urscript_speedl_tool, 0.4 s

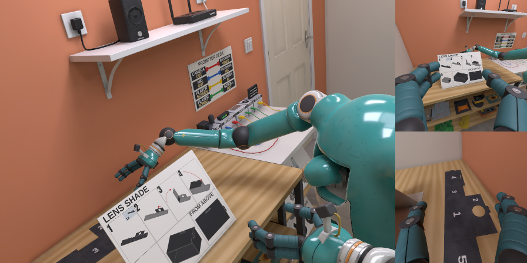R -376 642 1088, -71 45 -55, -61 0 79, 126, tips 0 -75 146, 12 74 147, -12 74 147. L 71 428 512, -60 7 80, 80 6 60, 79, tips 0 49 145, 12 -47 147, -12 -47 147. Base. Camera 808, -7 40 91, 99 17 0

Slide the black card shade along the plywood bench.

speedl(in_tool([-0.139, 0.028, 0.116, -0.31, -0.10, 0.01]), a=5) # right
rq_move(0) # right
set_thumb([0.000, 0.000, 0.000]) # right
set_index([0.000, 0.000, 0.000]) # right
set_middle([0.000, 0.000, 0.000]) # right
speedl(in_tool([0.000, 0.000, 0.000, 0.00, 0.00, 0.00]), a=5) # left
rq_move(95) # left
set_thumb([0.000, 0.000, 0.000]) # left
set_index([0.000, 0.000, 0.000]) # left
set_middle([0.000, 0.000, 0.000]) # left
set_base([0.000, 0.000, 0.000])
